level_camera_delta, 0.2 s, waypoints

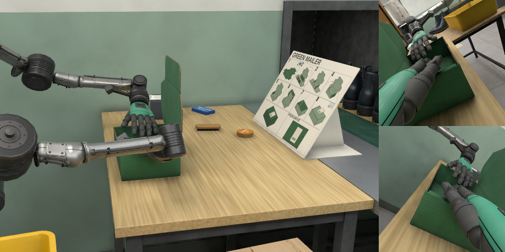R -119 440 1033, -26 92 30, -16 -35 92, 29, tips 55 104 75, 27 143 97, 4 153 102, -18 144 98, -40 123 85. L -176 440 1285, -10 92 -37, -27 34 90, 29, tips 56 -104 74, 27 -143 96, 4 -153 102, -17 -145 97, -40 -123 85. Base. Camera 1211, 0 29 96, 100 0 0

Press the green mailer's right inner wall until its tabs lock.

R500510500500500500501t501500500i500500500m500500500r500500500l500499500 L500509500501500500501t500500500i500500500m500501500r500500500l500501500
